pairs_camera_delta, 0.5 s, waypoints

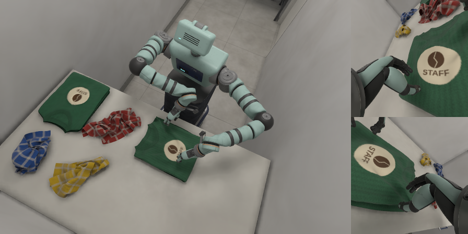R -22 27 1103, -11 45 89, -80 50 -35, 38, tips 13 14 104, 18 65 105, 4 65 105. L 48 214 1017, -10 45 89, 94 -24 23, 38, tips 13 -14 104, 18 -64 105, 4 -65 105. Base. Camera 1898, 10 -44 -89

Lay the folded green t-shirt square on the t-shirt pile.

R: position x=+0 y=+1 z=-1 grip=+1 thumb thumb_x=+0 thumb_y=+0 thumb_z=+0 index index_x=+0 index_y=+0 index_z=+0 middle middle_x=+0 middle_y=+0 middle_z=+0 | L: position x=-1 y=+0 z=+0 rotation rx=-0.2 ry=+0.0 rz=-0.1 grip=+1 thumb thumb_x=+0 thumb_y=+0 thumb_z=+0 index index_x=+0 index_y=+0 index_z=+0 middle middle_x=+0 middle_y=+0 middle_z=+0 | base forward=+13 left=+107 turn_left=-18.0
